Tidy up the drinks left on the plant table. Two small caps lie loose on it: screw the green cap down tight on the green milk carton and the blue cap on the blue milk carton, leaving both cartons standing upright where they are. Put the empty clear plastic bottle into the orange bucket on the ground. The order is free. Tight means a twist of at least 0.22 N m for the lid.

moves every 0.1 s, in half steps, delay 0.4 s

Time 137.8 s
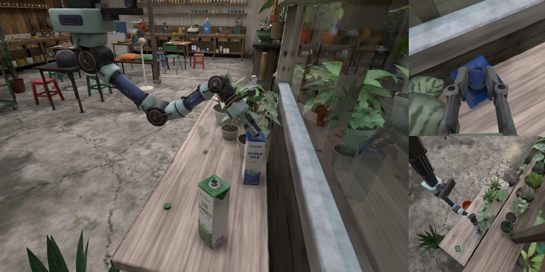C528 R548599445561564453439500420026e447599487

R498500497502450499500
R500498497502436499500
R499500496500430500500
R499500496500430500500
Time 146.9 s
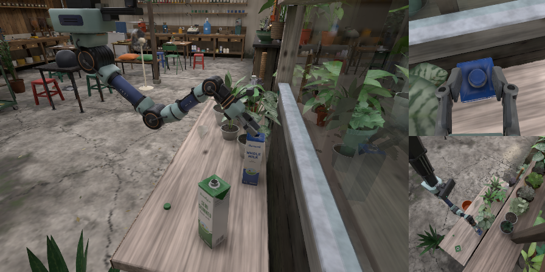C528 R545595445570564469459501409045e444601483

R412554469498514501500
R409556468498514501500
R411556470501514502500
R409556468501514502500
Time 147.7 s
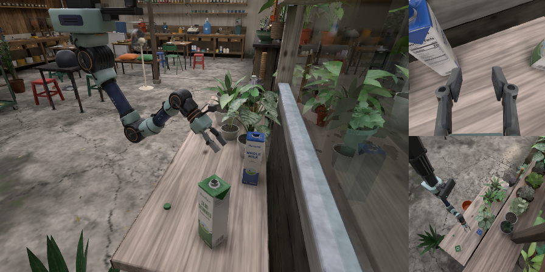C528 R508613434564564457444501417045e417622486

R409554468498514501500
R412554469501514502500
R412554469501514502500
R411554470498514501500
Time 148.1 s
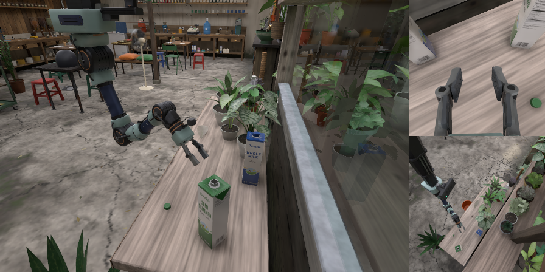C528 R489624427559564451436501423045e400628491

R412552472498514501500
R413552470500514500500
R430542476500512500500
R449532482500510500500
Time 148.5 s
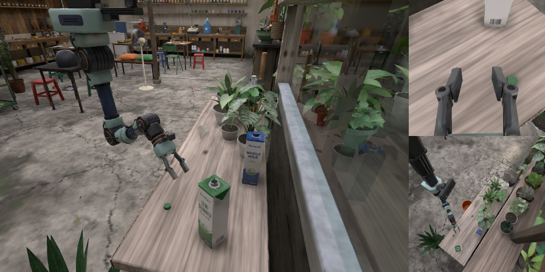C528 R470635421554564446429501429045e387631498

R474516491
R492506496
hold
hold
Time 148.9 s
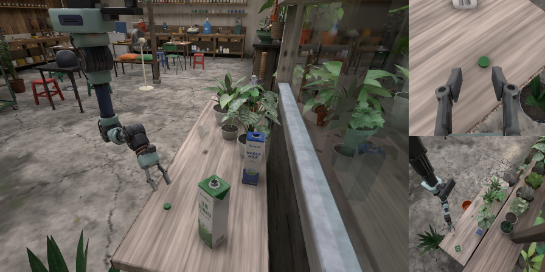C528 R456643417550564442424501435045e380631504

hold
hold
R500498500
hold
R500498500
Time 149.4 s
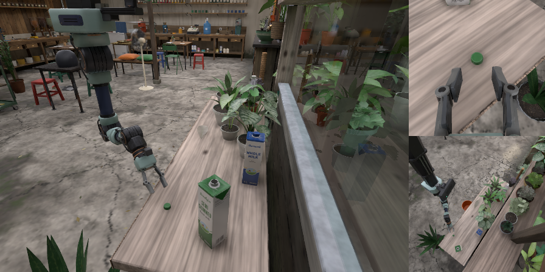C528 R454645416549564441423501436045e379631506

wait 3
R511510488
R522520475498500501500
R530528467
R530532467
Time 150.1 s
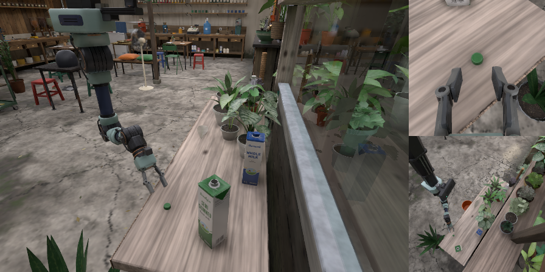C528 R454644416549564441423501436045e379631506

R527532469501500502500
R520530473
R515524482
R508518490
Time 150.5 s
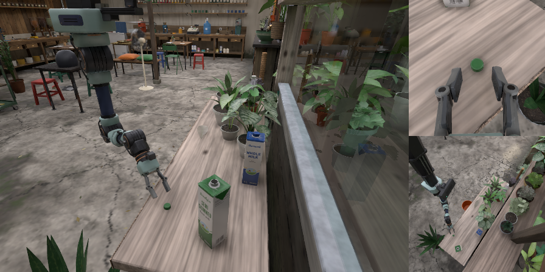C528 R458649410549564441423500436045e383631501

R504508495
hold
hold
R501502502500500500471
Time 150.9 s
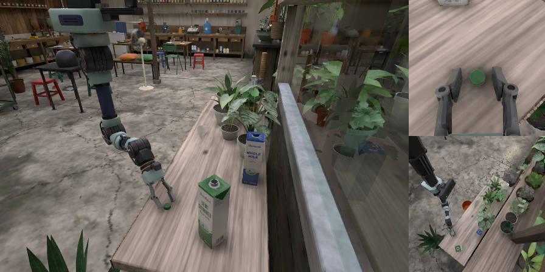C528 R462654406548565441423500436045e386631498

hold
R500500500
hold
hold
hold
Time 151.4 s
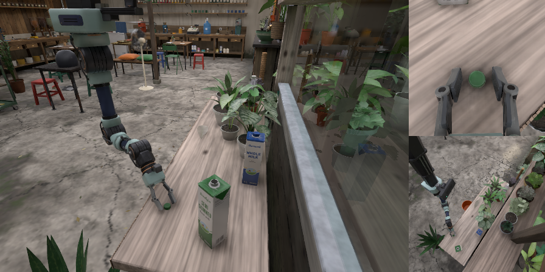C528 R463656405549565441423500436045e386631497

hold
hold
R500480500
R503454498500498500500
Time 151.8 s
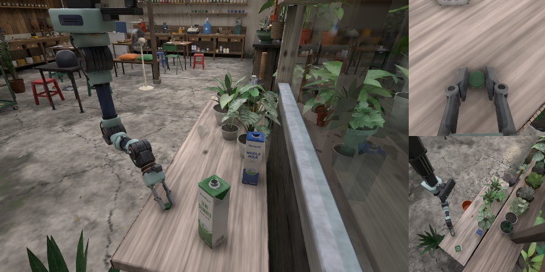C528 R463655405549565441423500436026e386631497

R512424489500490500500
R522408480500482500500
R529398475500476500500
R532396475500474500500
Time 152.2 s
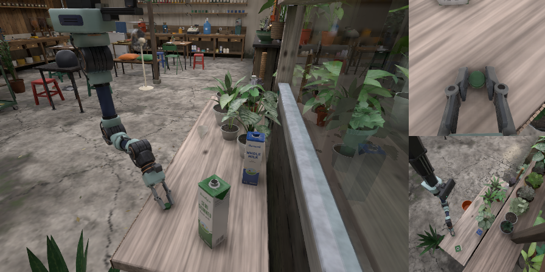C528 R463653405549565441423500436026e387631496

R530398477500474500500
R529396475500472500500
R530398474500472500500
R532400473502472499500
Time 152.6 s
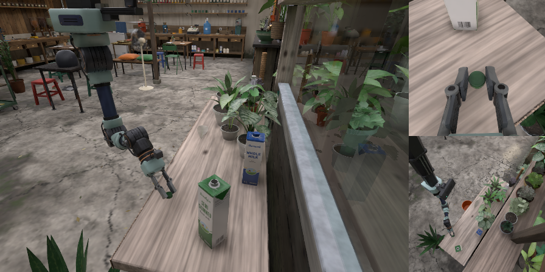C528 R466636402555565447431500428026e392629488

R540408467502468499500
R547414460500460500500
R559434449500452500500
R568452440499448498500
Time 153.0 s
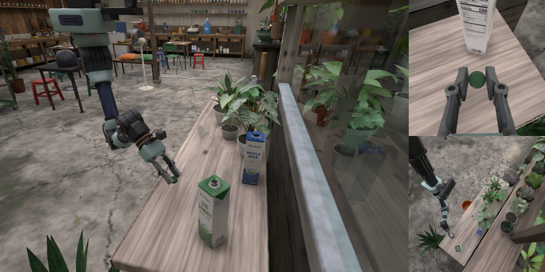C528 R473614397564565458446499416026e402623472

R568470440499448498500
R565484442499450498500
R557494448500456500500
R549496456500464500500
